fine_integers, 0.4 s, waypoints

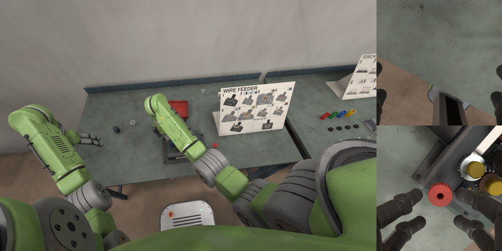R 487 60 129, 0 0 -100, -77 -64 0, 37, tips 19 -26 147, 18 27 146, -18 25 147, -18 -25 146. L 419 423 205, 0 0 -100, 49 -87 0, 126, tips 18 74 147, 18 -74 147, -18 -74 147, -18 74 147. Base. Head -8 58. Camera 102 -8 830, 52 -8 -85, -14 -99 0
48664,6012,12898,28461,-13271,-76,3674,1896,-2609,14687,1842,2665,14616,-1842,2537,14674,-1842,-2502,14629,41881,42340,20504,30400,7916,1,12610,1842,7400,14657,1842,-7406,14654,-1842,-7406,14654,-1842,7408,14653,0,0,0,-1410,10119

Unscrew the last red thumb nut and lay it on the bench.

49566,6418,12804,23219,-21126,-1,3648,1893,-2667,14674,1842,2678,14610,-1842,2536,14656,-1842,-2466,14602,41890,42345,20496,30398,7916,-4,12610,1842,7400,14657,1842,-7406,14654,-1842,-7406,14654,-1842,7408,14653,7,-4,-1,-1431,10093
